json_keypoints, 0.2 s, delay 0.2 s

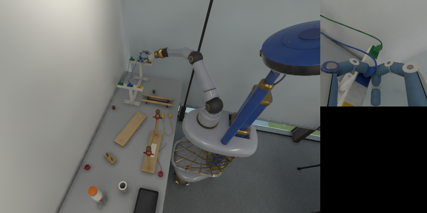R 686 -431 231, 91 4 -40, 10 -99 13, 9, tips 0 -18 131, 9 6 129, -3 8 129. Base. Camera 305 785 1175, 9 -62 -78, -98 -20 5
{"arm": {"points": [576.7, -435.3, 279.8, 685.0, -416.6, 229.5, 687.7, -445.1, 233.1], "thumb": [0.0, -18.0, 131.3], "index": [9.5, 5.6, 128.8], "middle": [-3.4, 7.6, 129.2]}, "base": [0.0, 0.0, 0.000]}

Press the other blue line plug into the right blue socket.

{"arm": {"points": [575.7, -436.8, 277.5, 684.0, -422.7, 226.9, 686.0, -442.4, 229.5], "thumb": [0.0, -1.4, 120.5], "index": [-8.1, -4.1, 114.2], "middle": [9.7, -5.1, 113.5]}, "base": [0.0, -0.1, 0.000]}
